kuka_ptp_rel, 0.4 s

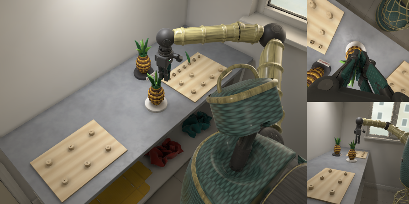R joints 123 56 68 114 -70 -89 -145, 654 -265 1014, -1 1 -100, -32 95 1, 4. Torso joints 532. Base. Camera -132 499 1997, 51 -45 -73, -66 -75 -1

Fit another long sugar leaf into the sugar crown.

PTP_REL {A1 -0.32, A2 -0.86, A3 -0.46, A4 -0.77, A5 0.53, A6 -0.73, A7 -0.15}
GRIP(1.2)
